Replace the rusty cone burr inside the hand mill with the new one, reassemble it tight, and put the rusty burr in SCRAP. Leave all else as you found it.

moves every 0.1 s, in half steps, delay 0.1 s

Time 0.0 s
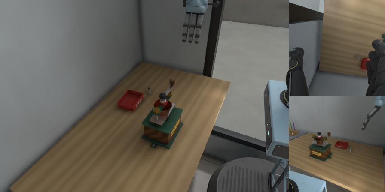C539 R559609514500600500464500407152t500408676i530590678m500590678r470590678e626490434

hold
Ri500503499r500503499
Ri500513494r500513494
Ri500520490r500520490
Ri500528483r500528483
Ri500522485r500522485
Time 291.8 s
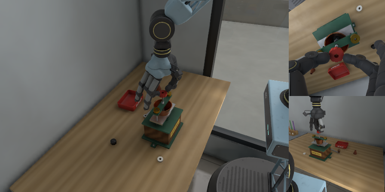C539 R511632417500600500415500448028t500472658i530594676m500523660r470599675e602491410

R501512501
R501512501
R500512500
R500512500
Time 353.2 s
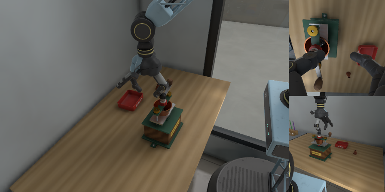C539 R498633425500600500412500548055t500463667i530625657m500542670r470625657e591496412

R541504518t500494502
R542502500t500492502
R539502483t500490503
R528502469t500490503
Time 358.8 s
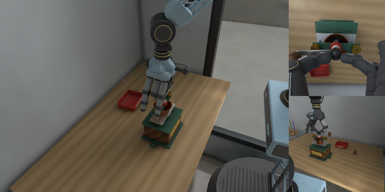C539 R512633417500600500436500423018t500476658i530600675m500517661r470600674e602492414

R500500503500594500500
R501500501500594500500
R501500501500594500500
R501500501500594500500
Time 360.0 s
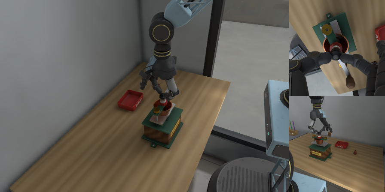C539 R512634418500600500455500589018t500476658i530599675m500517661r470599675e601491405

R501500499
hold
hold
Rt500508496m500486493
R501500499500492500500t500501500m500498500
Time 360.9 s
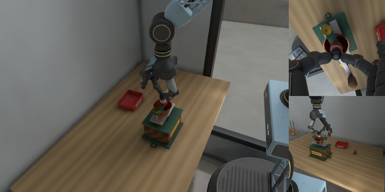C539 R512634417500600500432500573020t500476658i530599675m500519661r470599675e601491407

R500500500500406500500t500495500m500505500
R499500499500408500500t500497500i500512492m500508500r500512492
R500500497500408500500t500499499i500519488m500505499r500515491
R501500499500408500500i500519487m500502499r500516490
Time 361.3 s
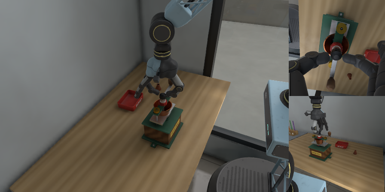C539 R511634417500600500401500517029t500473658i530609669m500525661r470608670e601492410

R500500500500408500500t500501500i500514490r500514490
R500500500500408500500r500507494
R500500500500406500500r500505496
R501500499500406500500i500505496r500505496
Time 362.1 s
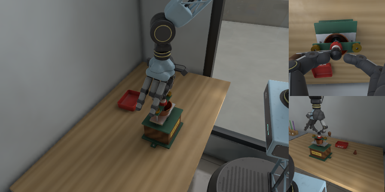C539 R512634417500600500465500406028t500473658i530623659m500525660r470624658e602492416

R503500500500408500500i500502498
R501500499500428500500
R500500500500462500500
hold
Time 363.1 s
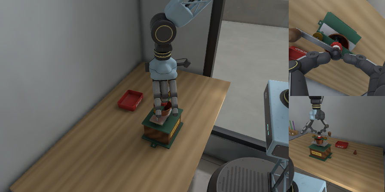C539 R512634417500600500506500400023t500476658i530622660m500522660r470625657e602492419

R500498500500502500500t500499500m500495500
Rm500495500
R500500500500502500500t500498499m500499500
R501500501500502500500t500506497i500501499m500493496r500497503
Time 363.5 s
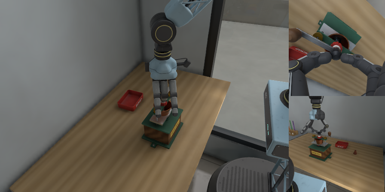C539 R512634417500600500505500400018t500476658i530622660m500517660r470625657e602492418

Rt500511495i500498502m500485491r500493506
R500500500500502500500t500515492i500494505m500478486r500493506
R500500500500508500500i500492506r500492506
R500500500500538500500t500515492i500492506m500477486r500492506
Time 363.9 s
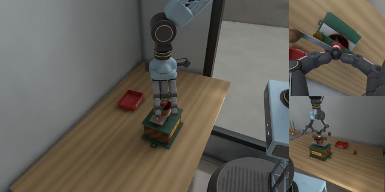C539 R512634417500600500502500400018t500477658i530616665m500518660r470618663e602492418

R500500500500572500500i500494504r500492506
R499500501500592500500i500498501r500492505
R499500501500596500500r500492505
R500500500500596500500t500515492i500502498r500492505
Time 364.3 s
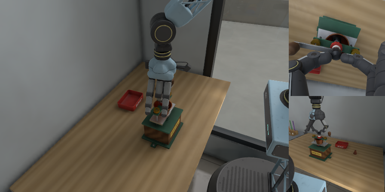C539 R512633417500600500456500410018t500477658i530605672m500518661r470609669e602492415

R500500500500596500500r500492505
R501502501499594501500r500493504
R501502501499594501500
R501500501500594500500
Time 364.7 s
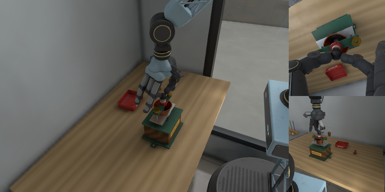C539 R512634417500600500410500456018t500477658i530602674m500518661r470600674e601492412

R500500503500596500500r500498501
R500500503500596500500
R501502501500596500500
R501502501500596500500
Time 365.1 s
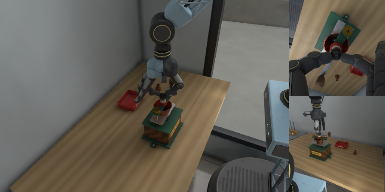C539 R511634417500600500402500521017t500477658i530602674m500518661r470598675e601492409

R501500501500596500500
R501500501500596500500
R501500501500596500500
R503500500500596500500
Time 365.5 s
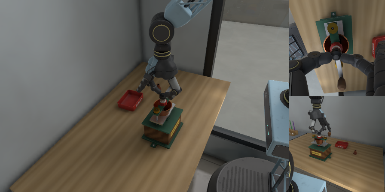C539 R512634418500600500436500576017t500477658i530602674m500518661r470598675e601492406

R503502500500572500500
R500502500500536500500
R500500500500510500500
hold
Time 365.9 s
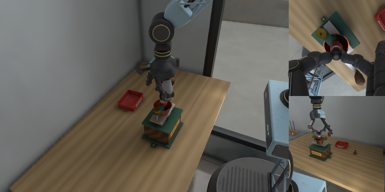C539 R512634418500600500471500596018t500477659i530602674m500518661r470598675e600491404

hold
Rt500511494i500504497m500482490r500499500
Rt500503499i500501499m500494498r500499500
Rt500499500i500501500m500500501r500501500
Rm500501500r500501500
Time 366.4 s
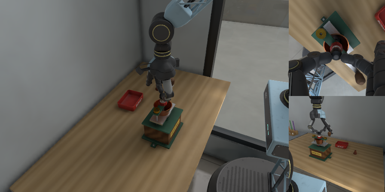C539 R512633418500600500471500596018t500477659i530599676m500518661r470597675e600491404

Rt500499500m500502500
R503498500t500498500
R501476501t500496500i500505497m500505500r500505497
R500450506i500511493m500505500r500513492
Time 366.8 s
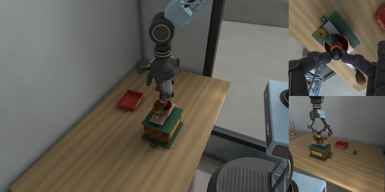C539 R512632418500600500471500596022t500475659i530603674m500520661r470599675e602491404

R499430527i500516489m500504499r500519488
R499434552500502500500t500499499r500516489
R497468583i500506495r500513490
R497508600i500505496r500508493
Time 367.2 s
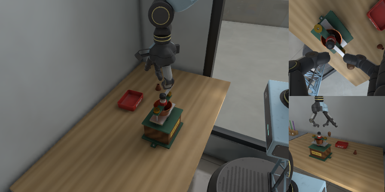C539 R512620427499600500472500596028t500473658i530616664m500524660r470618662e607489406

R496536608501502499500i500505496r500506495
R498544608
R498544605i500505496
R497544606500502500500i500505496r500501499
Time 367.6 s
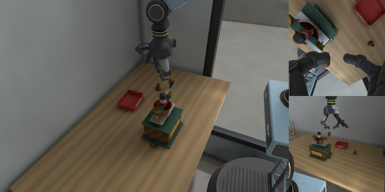C539 R511628448500600500473500596028t500473657i530621661m500524660r470624657e599493413

R497544606t500501500e458524551
R498546605501502501500
R498544605501502501500
R498546605501504501500
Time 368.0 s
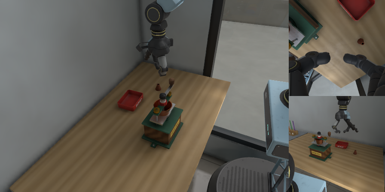C539 R511637469500600499474501597027t500474657i530624657m500524660r470625657e590498423

R498548605
R498554599
R498566588
R498580576501502501500
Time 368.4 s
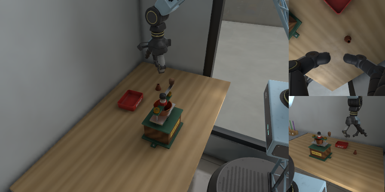C539 R510648489500600499475501597027t500474657i530625657m500524660r470625657e581506435

R498592559
R499596541
R499584521
R500564508
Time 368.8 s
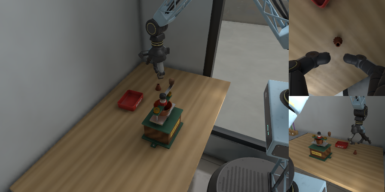C539 R510667499500600499476501597027t500474657i530625657m500524660r470625657e572516445

R500534500
R500512497
hold
hold
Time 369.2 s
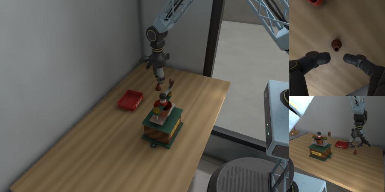C539 R510671499500600500476500597027t500474657i530625657m500524660r470625657e570518446

hold
R500514500t500503501m500496500
R501528501t500501500i500499501m500497499r500499501
R501536501t500506498i500496503m500490496r500494505
R501534501t500502500i500500499m500499500r500500501
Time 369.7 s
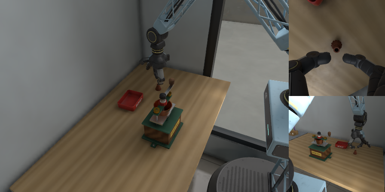C539 R510675499500600500476500597023t500476658i530624657m500521660r470624657e568521448

R500528500t500503499i500499501m500494498r500499501
R500524500t500499501i500503497m500503502r500503497
R500514500i500502499
hold
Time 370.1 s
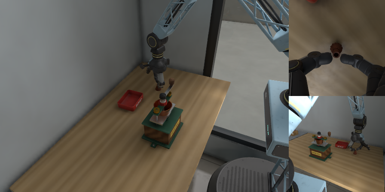C539 R510680499500600500476500597017t500478657i530624658m500518659r470623658e566523449

hold
hold
Rt500504500m500497500
Rt500506500m500495500
hold
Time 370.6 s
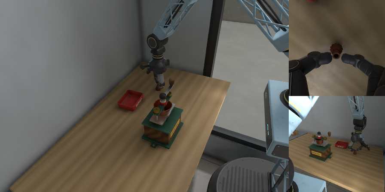C539 R510681499500600500476500597015t500480658i530625657m500518660r470624657e566523449

Rt500504500m500495500
Rt500498500m500495500
Rt500499499m500499499r500500501
Rt500502498i500498502m500496497r500498503
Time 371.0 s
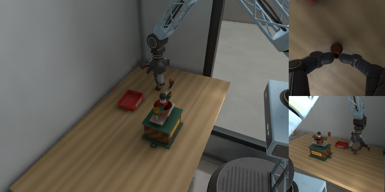C539 R510680499500600500476500597011t500480658i530625657m500514660r470625656e566523449

Rt500505497i500493506m500495496r500493506
R499486499i500492507
R493462496t500505498i500492507m500493497r500490508
R474446483i500492506r500494505
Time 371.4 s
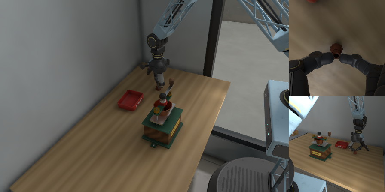C539 R510678499500600500476500597011t500481658i530618663m500515659r470613667e567522448

R446450464i500492506r500496503
R420464447i500493505
R407476437t500505497i500493504r500498501
R406480436i500497502
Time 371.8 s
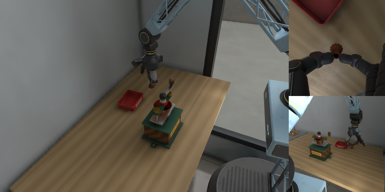C539 R496669490500600500476500597010t500481658i530608670m500515660r470609670e564521440

R403482436i500497502
R405482437500500500500i500495503r500497502
R410484440i500497502r500495503
R427494451
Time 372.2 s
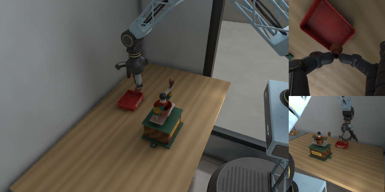C539 R477666477500600500476500597010t500481658i530604673m500515660r470606672e556525433

R452512467i500499500r500498501
R473520482i500500499r500498501
Ri500499500
Ri500496502r500498501
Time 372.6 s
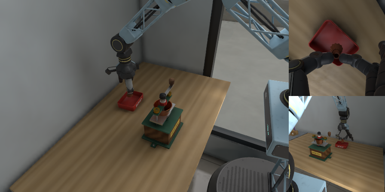C539 R470669473501600500476500597010t500481658i530603672m500515660r470602673e551529430

Ri500494503
hold
R501502499
R504514493i500497501r500498501
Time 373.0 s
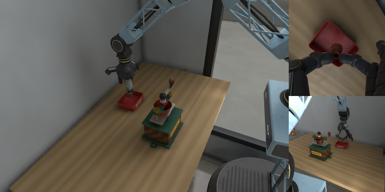C539 R470669473500600500476500597010t500481658i530598675m500515660r470601674e552529431

R507528487
R506544489
R503548494
R500540500
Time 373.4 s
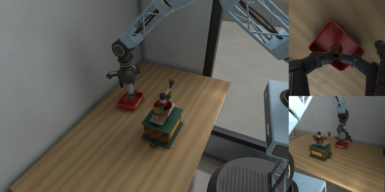C539 R471676471500600500476500597010t500481658i530595676m500515660r470600675e549532431

R500524500
R500510500
hold
hold
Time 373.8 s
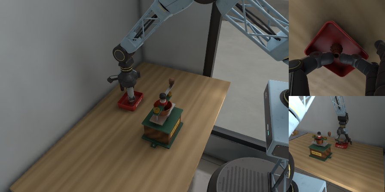C539 R471679471500600500476500597010t500481658i530595676m500515660r470599675e548534431

Rt500504498m500494497r500499500
Rt500501499m500498499
Rt500499500m500501500r500501500
Rr500501500
Rt500499500m500502500
Rt500498500
Rt500496500m500504500
R500496500t500493500i500512494m500507500r500510494
R500474500t500491500i500517491m500510500r500514491e513486504
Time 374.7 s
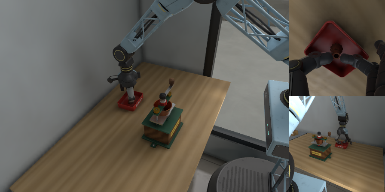C539 R471680471500600500476500597019t500477658i530597675m500519660r470601674e548534431

R503448500t500492500i500517490m500509500r500514491
R510416498i500516489r500513491
R520400494i500513490r500511491
R537396485i500510492r500508493
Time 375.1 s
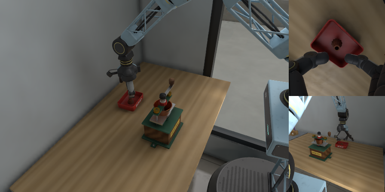C539 R473665470500600500476500597035t500470658i530619662m500528660r470619662e555525430

R554404480
R569416472i500503497r500503497
R580428467r500505496
R587436465
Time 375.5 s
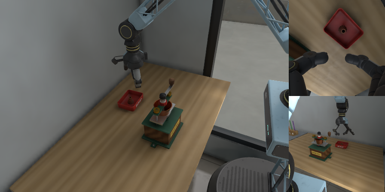C539 R485648465499600500476499597036t500469658i530624657m500528660r470619662e570510424

R586442466
R572454472r500504496
R551466480r500503497
R527482490r500503497
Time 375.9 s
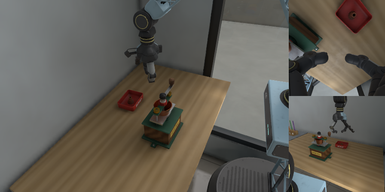C539 R500638459499600500477499597036t500469658i530624657m500528660r470622660e584500418

Rr500505496
hold
Rr500503497
hold
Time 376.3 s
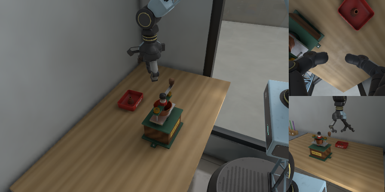C539 R501637459500600500476500597036t500469658i530624657m500528660r470625656e585500418

R503490508t500497500m500504500
R509470523t500493501m500507501
R517444542t500490507m500510507
R522424558t500488512m500511512
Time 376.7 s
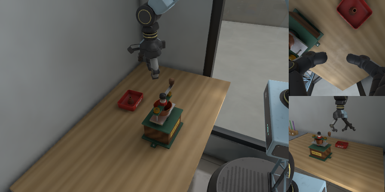C539 R503630464500600500476500597051t500462662i530624657m500537664r470625656e588498418

R525414566t500488515m500510514
R526412568m500507510
R525422561
R519438549r500499501
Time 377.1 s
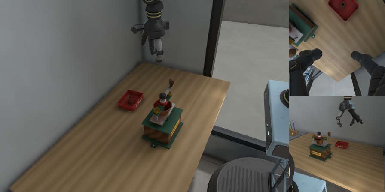C539 R508615476499600500476500597071t500452675i530624657m500546676r470625656e596495420

R510462530
R503482514t500501499
hold
hold
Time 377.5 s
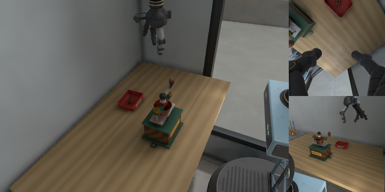C539 R509610480500600500476500597071t500452675i530624657m500546677r470624657e597494421

hold
hold
hold
hold
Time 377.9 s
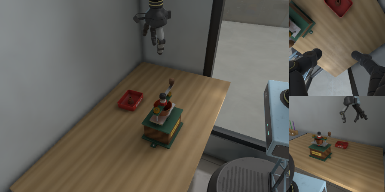C539 R509610480500600500476500597070t500452674i530624657m500546677r470624657e597494421

hold
hold
hold
hold
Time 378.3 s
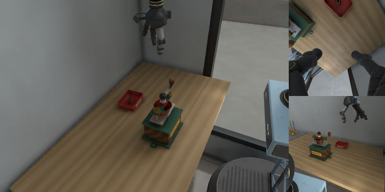C539 R509610480500600500476500597070t500452674i530624657m500546677r470624657e597494421

done
